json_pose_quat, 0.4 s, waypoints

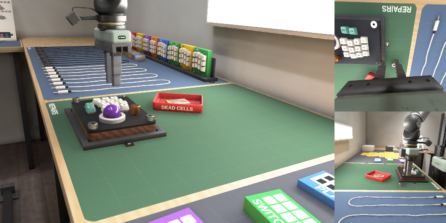R 377 -438 63, 0 0 -100, 99 13 -1, 25. Base. Camera -315 -247 235, 84 -42 -34, -43 -90 3
{"arm": {"position": [0.377, -0.438, 0.063], "rotation": [0.000, -0.660, -0.752, 0.003], "gripper": 0.025}, "base": [0.000, 0.000, 0.000]}

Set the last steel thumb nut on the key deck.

{"arm": {"position": [0.392, -0.470, 0.046], "rotation": [0.001, -0.325, -0.946, 0.003]}}
